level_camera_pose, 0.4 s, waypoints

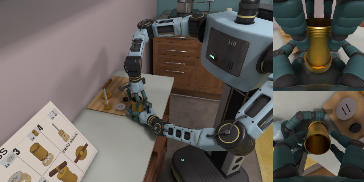R -34 610 733, 1 100 0, -52 0 86, 54, tips 19 -35 131, 19 35 131, -19 35 131, -19 -35 131. L -35 662 732, -51 17 84, 85 0 52, 95, tips 19 55 131, 19 -56 131, -19 -38 134, -19 38 133. Base. Camera 694, -4 60 80, 100 6 0
R491653433501600500448500586054t500500500i500500500m500500500r500500500 L491666433449517584585500552095t500500500i500500500m500500500r500500500 B500500500

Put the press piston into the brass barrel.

R491644433501600500448500586054 L491666433449518584585500552095m500521497r500481498
